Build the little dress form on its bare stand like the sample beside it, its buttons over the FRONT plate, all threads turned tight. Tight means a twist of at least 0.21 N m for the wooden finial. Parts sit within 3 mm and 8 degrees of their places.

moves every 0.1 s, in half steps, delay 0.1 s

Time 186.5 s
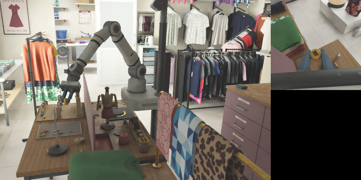C517 R402616567487564425401500517023e460518660

R479500500
R457500499
R438502500
R432502500
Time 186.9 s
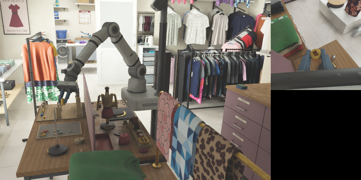C517 R394616567488565425401500516023e456521660

R442504501
R456508500
R476510500
R490510499
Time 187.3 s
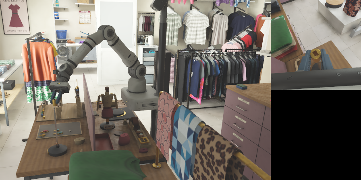C517 R385618567488564425401500516023e450525659

R499514501
R500520500
R500520500
R500518500
